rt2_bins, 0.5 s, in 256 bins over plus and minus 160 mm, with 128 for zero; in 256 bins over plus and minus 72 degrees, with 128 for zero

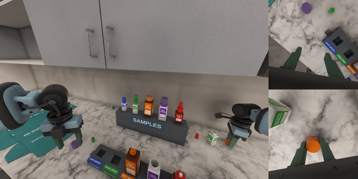R 571 -541 19, 0 0 -100, 81 -58 0, 33. L 462 256 143, 1 0 -100, 20 -98 0, 59. Base. Camera 199 0 471, 94 0 -34, 0 -100 0

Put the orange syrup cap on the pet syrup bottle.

0 120 142 149 128 128 139 189 128 128 128 128 128 128 119 128 128 128
